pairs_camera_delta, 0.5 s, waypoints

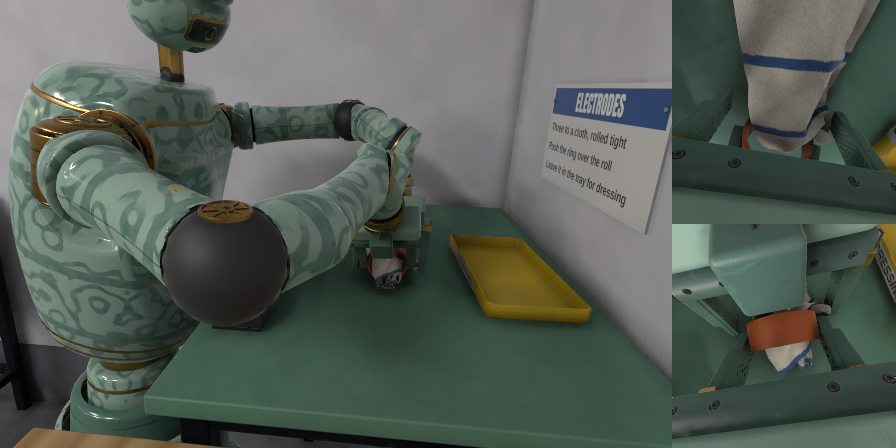R 86 61 742, 16 59 80, 98 0 -19, 67. L 92 70 775, -6 100 5, 98 7 -16, 104. Base. Camera 1184, 3 -95 -30

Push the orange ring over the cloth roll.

R: position x=+0 y=-1 z=+0 rotation rx=+0.2 ry=+0.1 rz=-0.1 grip=-15 | L: position x=-29 y=-25 z=-3 rotation rx=-0.1 ry=+0.0 rz=+0.0 | base forward=+0 left=+0 turn_left=+0.0
